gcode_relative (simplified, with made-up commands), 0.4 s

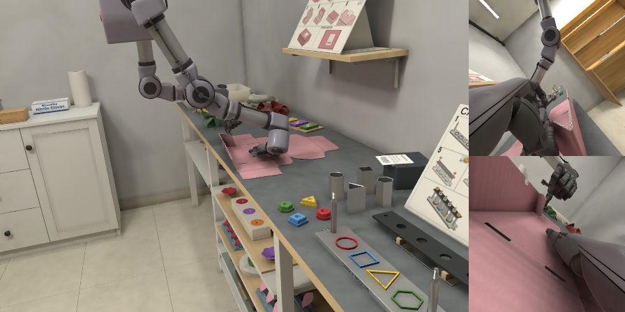R 418 -65 756, 1 33 -94, 1 94 33, 29, tips 56 104 74, 30 143 97, 5 154 102, -20 145 97, -44 120 88. L 319 48 875, 5 -67 -74, -5 74 -67, 27, tips 15 -17 108, 23 -75 110, 5 -44 74, -11 -40 66, -27 -38 59. Base. Camera 49 -1466 1318, 17 93 -33, 98 -21 -8

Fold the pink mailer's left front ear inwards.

T1 G91 G1 X0.0 Y0.0 Z0.0 A0.0 B0.0 C0.0 S14.3
T1 M100 (little) -0.1 -2.4 2.3
T2 G91 G1 X-24.5 Y-14.7 Z-7.7 A0.0 B0.0 C0.0 S26.0
